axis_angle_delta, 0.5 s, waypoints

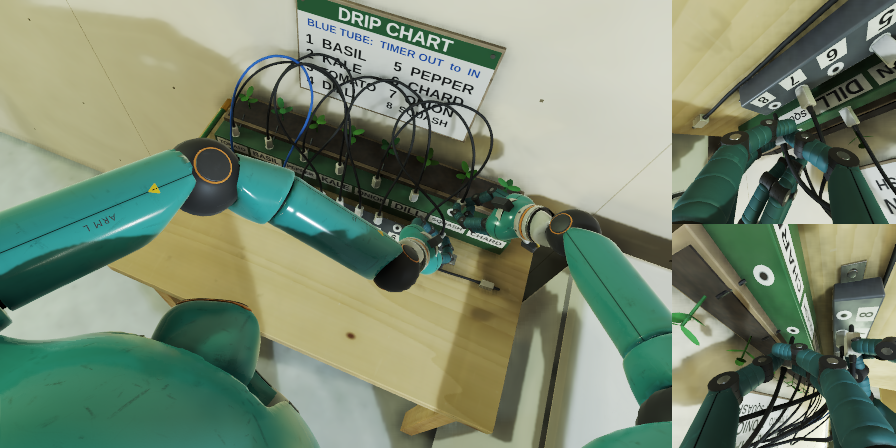R 607 -229 831, 42 58 -70, -91 32 -28, 0, tips 0 -8 144, 12 -4 141, -12 14 147. L 533 -194 802, 70 -22 -68, 55 78 31, 0, tips 0 7 144, 12 5 141, -12 -14 147. Base. Camera 91 -140 1567, 45 15 -88, 38 -92 3

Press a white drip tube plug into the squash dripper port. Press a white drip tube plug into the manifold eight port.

right position: 0.0 0.0 -0.4; rotation: -0.16 -0.53 -0.83 0.2; thumb: 0.0 0.9 -0.4; index: 0.0 0.1 0.0; middle: 0.0 -1.9 -0.9
left position: 0.0 0.0 -0.4; rotation: 0.55 -0.44 -0.71 0.2; thumb: 0.0 -0.8 -0.3; index: 0.0 0.0 0.1; middle: 0.0 2.3 -1.1
base: 0.0 0.0 0.0
